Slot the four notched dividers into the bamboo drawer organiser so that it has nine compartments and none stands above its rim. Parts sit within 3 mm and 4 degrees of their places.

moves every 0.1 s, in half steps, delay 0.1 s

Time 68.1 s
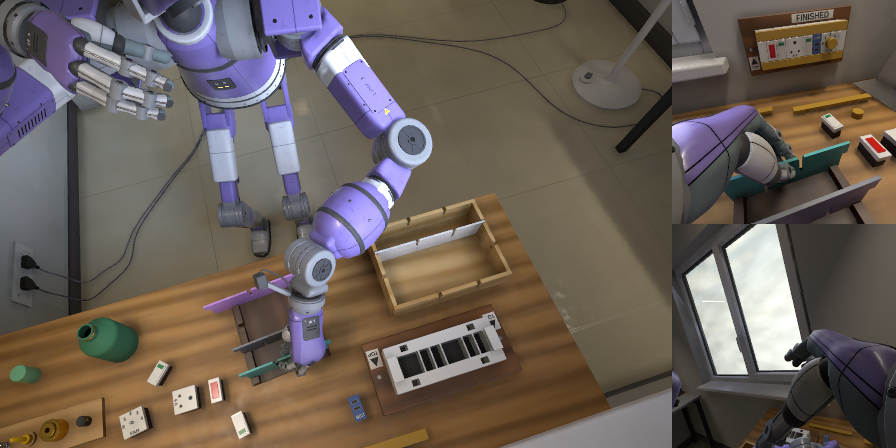C563 R443587343585553508532461414096t515488623i521606624m504606625r487607622e343625342 L464709279458589484465500594000t515461625i524446626m506445625r490460563e522667371

L499454499
L501440499r500499498
L500432500e510468491
L501432501e510466491
L511440506500496500500e511472498
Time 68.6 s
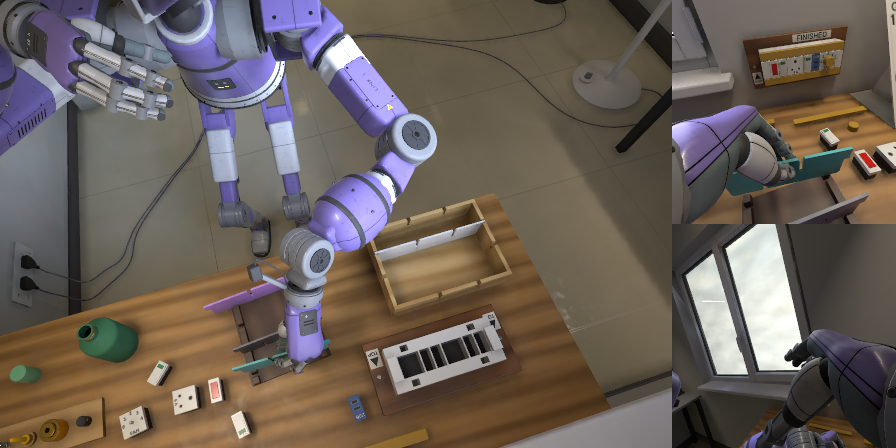C563 R443587343585553508532461414096t515488623i521606624m504606625r487607622e343625342 L464696279458589484465501594000t515461625i524447626m506445625r490459560e524662369

L523452514500490500500e518480508
L545470529500478500500e531488526
L568486546500468500500e544492543
L589496560500458500500
L601500568499452499500
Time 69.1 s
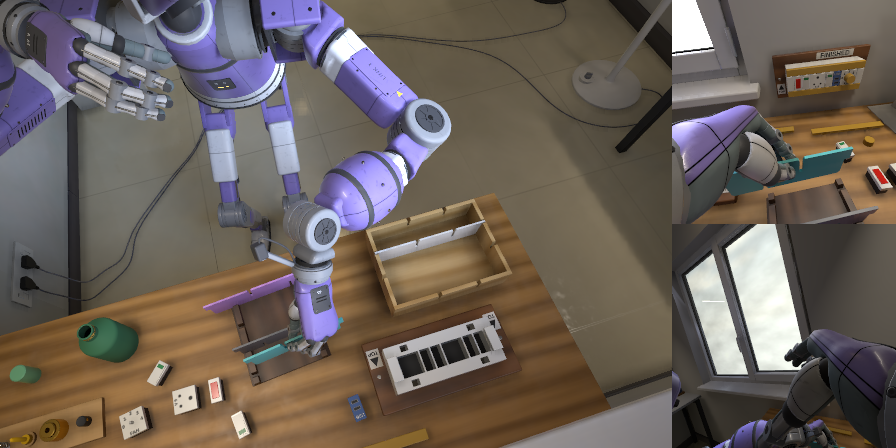C563 R443587343585553508532461414096t515488623i521606624m504606625r487607622e343625342 L473685285461589477451501587000t515461625i524447626m506445625r490459559e531657374

L607500571499448499500
L605500569500450500500
L608502570501448499500e540476566
L608502570500448497500e535470563
L609502571500448497500
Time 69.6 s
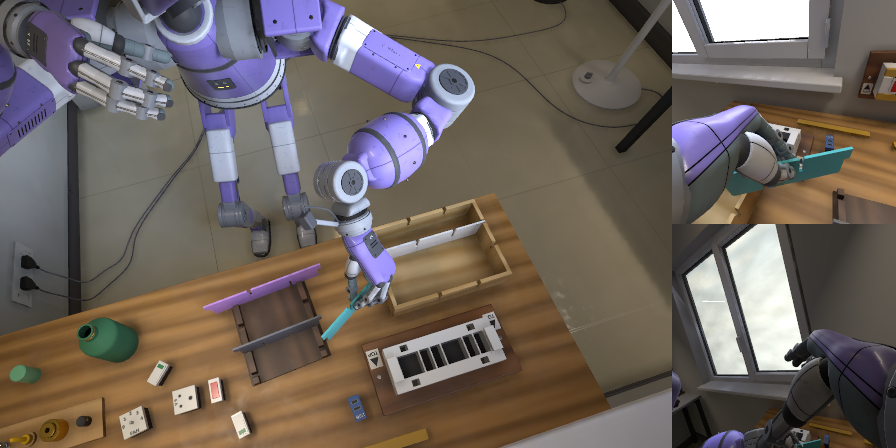C563 R443587343585553508532461414096t515488623i521606624m504606625r487607622e343625342 L502685303476589461417502556000t515461625i524447626m506445625r490459559e543654392

L607502571501448499500
L605502569501448499500
L605502567501448499500
L604500565501450499500
L601502565501450499500
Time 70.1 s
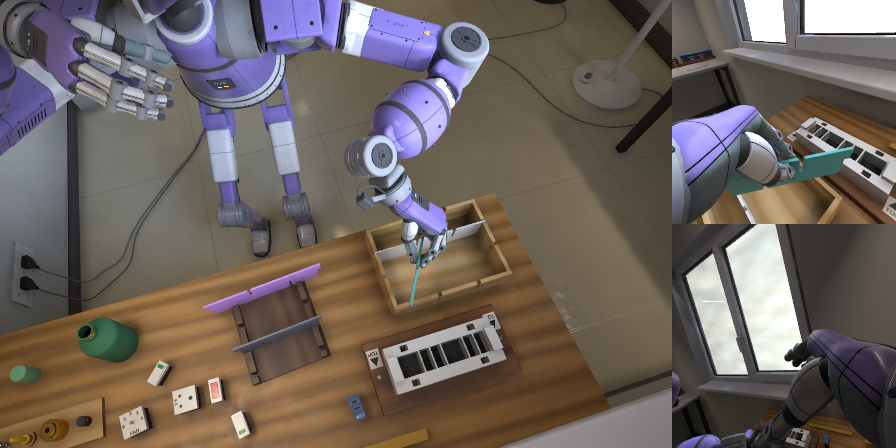C563 R443587343585553508532461414096t515488623i521606624m504606625r487607622e343625342 L532685322498589454401503511000t515461625i524447626m506445625r490459559e550646409

L592508560501456499500
L574514547501464499500
L549522531501474499500
L527526516501486499500
L511524506t502492498i498505498m500502499r500500499
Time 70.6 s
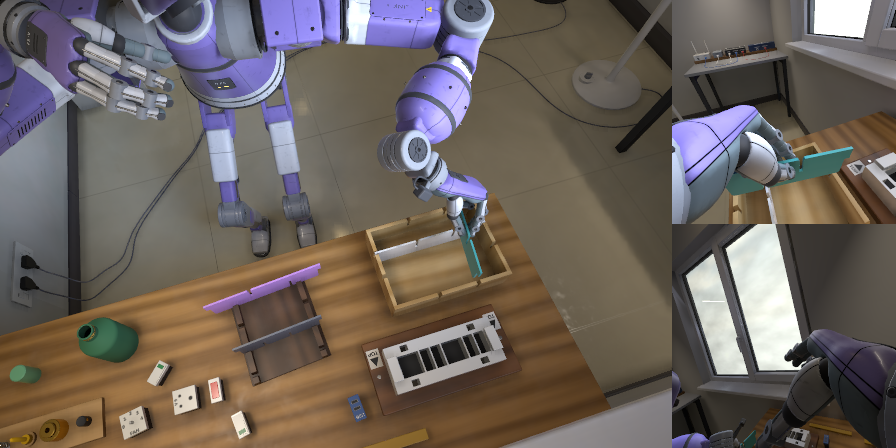C563 R443587343585553508532461414096t515488623i521606624m504606625r487607622e343625342 L554688336515589457403504475000t515461625i524447626m506445625r490459559e552639418

L503516503
L500510500
hold
hold
hold
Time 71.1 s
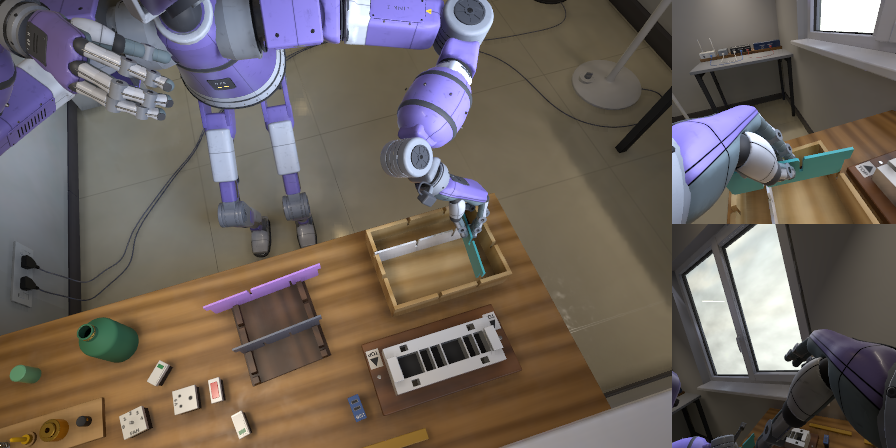C563 R443587343585553508532461414096t515488623i521606624m504606625r487607622e343625342 L556692337516589458404505473000t515461625i524447626m506444625r490459559e552640418

L499500501500498500500
L499500501497496503500
L499502499496492504500
L500504500497490505500
L499504499497490505500
L500502500495490507500
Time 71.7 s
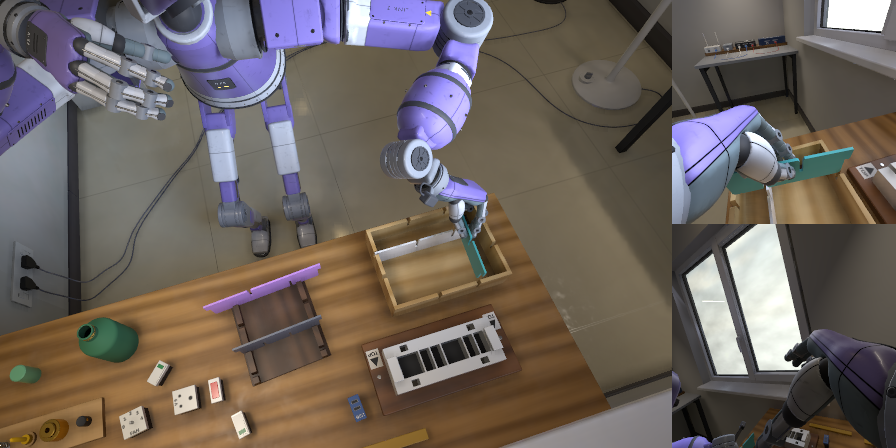C563 R443587343585553508532461414096t515488623i521606624m504606625r487607622e343625342 L555693337516589457405502468000t515461625i524447626m506444625r490459559e552641418

L500502500497492505500
L500504500
L500508500499498501500
L500510500
L500510500500500500500
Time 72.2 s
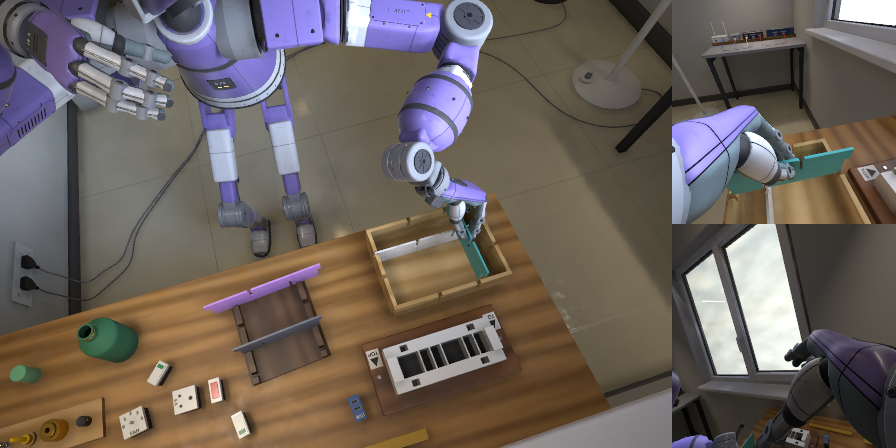C563 R443587343585553508532461414096t515488623i521606624m504606625r487607622e343625342 L555694337515588455407497462000t515461625i524447626m506444625r490459559e552641417

L500510500
L500512500
L500512500
L500512500
L500512500
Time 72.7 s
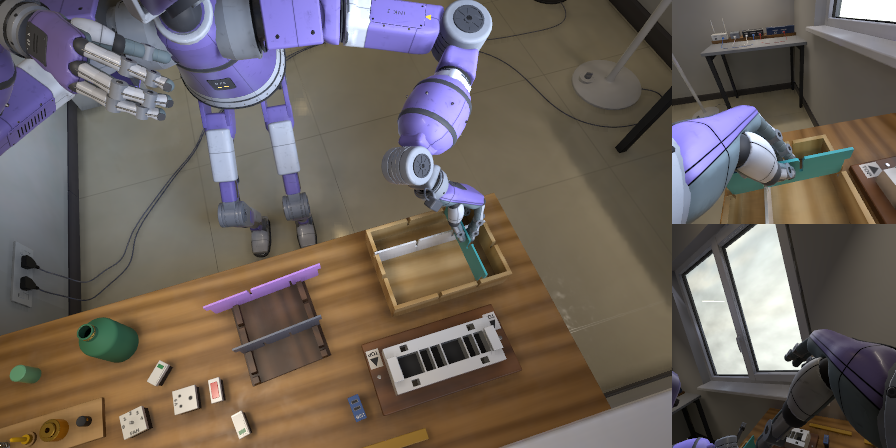C563 R443587343585553508532461414096t515488623i521606624m504606625r487607622e343625342 L555697337515588455407497462000t515461625i524447626m506444625r490459559e552642417

L499512501
L499510501
L500510500
L500512500
L500512500
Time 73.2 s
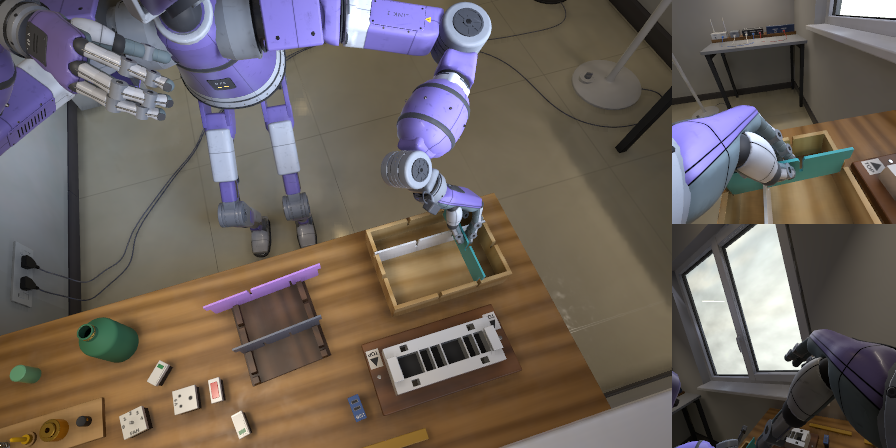C563 R443587343585553508532461414096t515488623i521606624m504606625r487607622e343625342 L555700337515588455407497462000t515461625i524447626m506444625r490459559e551643416

L500510500
L500510500
L500512500
L500512500
L500510500
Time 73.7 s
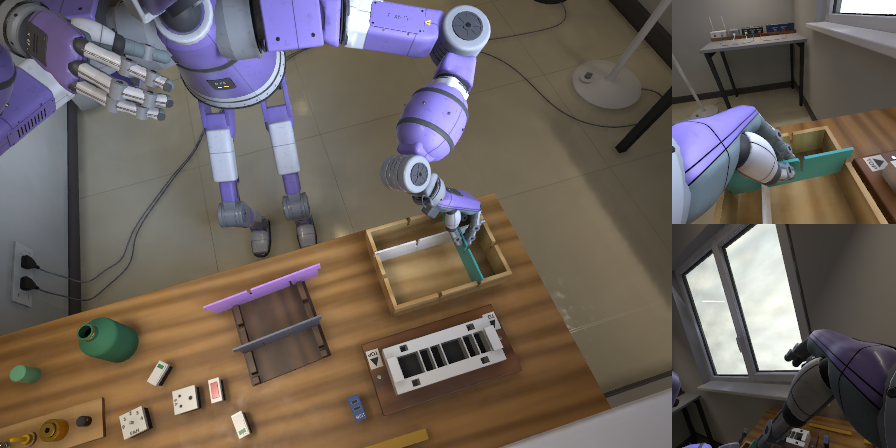C563 R443587343585553508532461414096t515488623i521606624m504606625r487607622e343625342 L555703337515588455407497462000t515461625i524447626m506444625r490459559e551645416

L500510500
L500512500e501496499
L500512500
L500510500
L500512500
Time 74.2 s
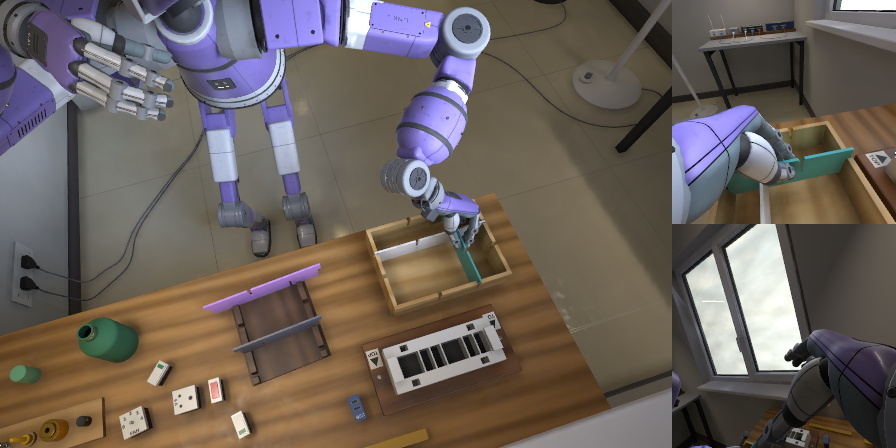C563 R443587343585553508532461414096t515488623i521606624m504606625r487607622e343625342 L555706337515588455407497462000t515461625i524447626m506444625r490459559e551645415

L500512500
L500512500
L500512500
L500510500
hold
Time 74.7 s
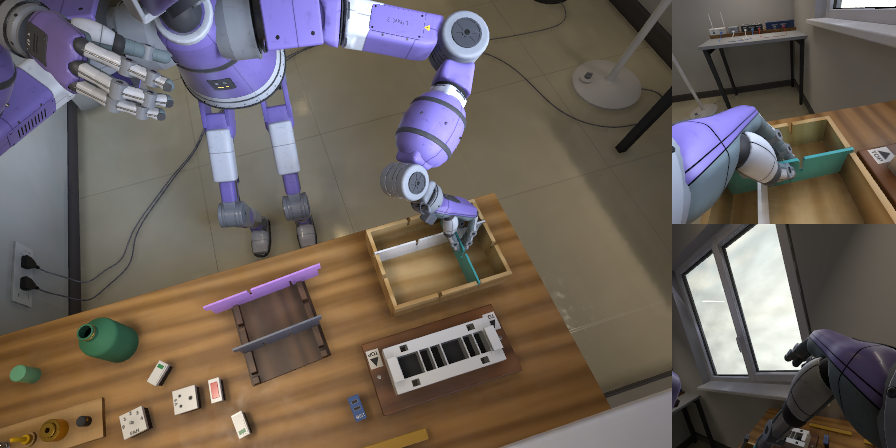C563 R443587343585553508532461414096t515488623i521606624m504606625r487607622e343625342 L555709337515588455407497462000t515461625i524447626m506444625r490459559e551646415

hold
Lt502493498i499504499m500503499
Lt501497499i500502499m500501499
Lt500501500i500500499m500499500
Lt500501500i500499500
Lt500502500i500498500m500498500
